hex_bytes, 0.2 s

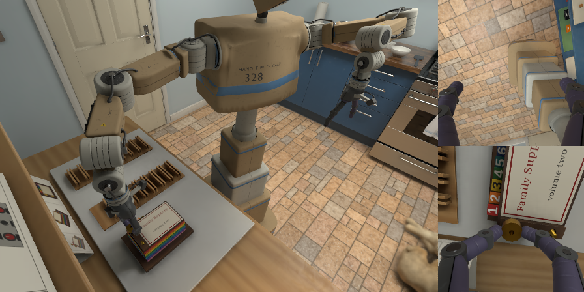R -244 659 361, 0 100 0, 79 0 -61, 21, tips 0 -18 146, 0 20 146. L 499 520 760, -2 100 2, -88 -1 -47, 126, tips 0 72 146, 0 -71 147. Base. Camera 786, 2 67 74, 100 -4 0

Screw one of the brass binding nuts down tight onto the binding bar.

7FD8087FE8017FED34F31800800800800800800800800800800800800000800800800800800800800800800
